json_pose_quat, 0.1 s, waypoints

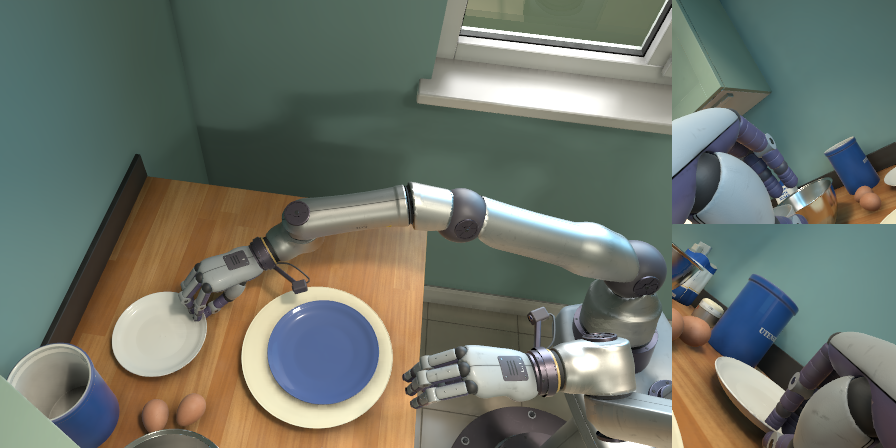R 845 -284 26, 59 19 -78, 75 23 62, 1, tips 17 37 135, 22 52 137, 5 56 135, -12 55 135. L 517 -20 197, 74 -11 -66, -67 -3 -75, 25, tips 17 -31 137, 24 -72 138, 6 -72 138, -14 -73 133. Camera 722 258 982, -14 -59 -80, -98 19 3
{"right": {"position": [0.845, -0.284, 0.026], "rotation": [0.192, 0.562, 0.759, 0.266], "gripper": 0.001, "thumb": [0.017, 0.037, 0.135], "index": [0.022, 0.052, 0.137], "middle": [0.005, 0.056, 0.135], "ring": [-0.012, 0.055, 0.135]}, "left": {"position": [0.517, -0.020, 0.197], "rotation": [0.249, -0.639, 0.649, -0.328], "gripper": 0.025, "thumb": [0.017, -0.031, 0.137], "index": [0.024, -0.072, 0.138], "middle": [0.006, -0.072, 0.138], "ring": [-0.014, -0.073, 0.133]}}

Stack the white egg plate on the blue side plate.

{"right": {"position": [0.848, -0.283, 0.035], "rotation": [0.193, 0.559, 0.760, 0.269], "gripper": 0.000, "thumb": [0.019, 0.062, 0.126], "index": [0.021, 0.038, 0.131], "middle": [0.005, 0.051, 0.133], "ring": [-0.012, 0.049, 0.131]}, "left": {"position": [0.516, -0.021, 0.196], "thumb": [0.016, -0.030, 0.137], "index": [0.024, -0.071, 0.137], "middle": [0.005, -0.072, 0.138]}}
